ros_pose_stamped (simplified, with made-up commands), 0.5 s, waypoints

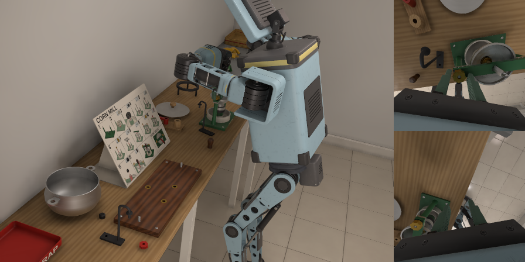R 299 -392 180, 0 0 -100, -76 -65 0, 42. L 348 -112 169, 0 -1 -100, -24 -97 1, 37. Base. Camera -445 1727 1020, 38 -80 -47, -87 -48 10
right_pose: {position: {x: 0.2986, y: -0.3924, z: 0.1798}, orientation: {x: -0.909, y: 0.417, z: 0.000, w: 0.001}}
right_gripper: {position: 0.0424}
left_pose: {position: {x: 0.3479, y: -0.1119, z: 0.1689}, orientation: {x: 0.993, y: -0.121, z: 0.000, w: 0.006}}
left_gripper: {position: 0.0369}
base: {forward: 0.0000, left: 0.0000, turn_left: 0.000}

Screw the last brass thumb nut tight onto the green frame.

right_pose: {position: {x: 0.2986, y: -0.3925, z: 0.1799}, orientation: {x: -0.909, y: 0.417, z: 0.000, w: 0.001}}
left_pose: {position: {x: 0.3483, y: -0.1120, z: 0.1689}, orientation: {x: 0.910, y: 0.415, z: -0.003, w: 0.004}}
base: {forward: -0.0001, left: 0.0001, turn_left: 0.000}
